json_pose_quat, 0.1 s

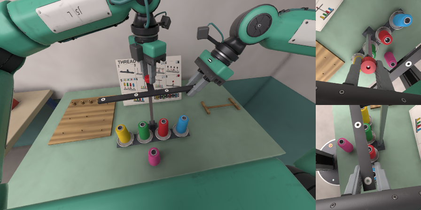R 399 -171 1080, 0 52 -85, 100 1 1, 24. L 453 -34 1110, 2 0 -100, -84 -55 -2, 27. Base. Camera 133 -14 1319, 66 -11 -74, -16 -99 0
{"right": {"position": [0.399, -0.171, 1.080], "rotation": [0.189, -0.678, -0.684, -0.193], "gripper": 0.024}, "left": {"position": [0.453, -0.034, 1.110], "rotation": [0.005, -0.880, 0.475, -0.007], "gripper": 0.027}, "base": [0.000, 0.000, 0.000]}

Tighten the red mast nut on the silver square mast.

{"right": {"position": [0.398, -0.171, 1.080]}, "left": {"position": [0.452, -0.034, 1.109], "rotation": [0.002, -0.880, 0.474, -0.005], "gripper": 0.000}}
